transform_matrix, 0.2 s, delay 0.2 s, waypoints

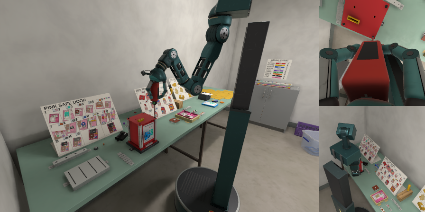R 324 311 319, 9 5 -100, -38 -92 -8, 36, tips 0 -32 151, 24 14 150, -17 10 148. Base. Camera -67 1010 559, 44 -83 -35, -88 -47 1
matrix: 0.920 -0.383 0.087 0.324 -0.388 -0.920 0.048 0.311 0.062 -0.078 -0.995 0.319; gripper: 0.036; thumb: 0.000 -0.032 0.151; index: 0.024 0.014 0.150; middle: -0.017 0.010 0.148
base: 0.000 0.000 0.000

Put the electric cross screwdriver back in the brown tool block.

matrix: 0.942 -0.329 0.073 0.325 -0.332 -0.942 0.041 0.309 0.055 -0.063 -0.996 0.322; gripper: 0.022; thumb: 0.000 0.003 0.133; index: -0.015 -0.009 0.122; middle: 0.017 -0.009 0.122
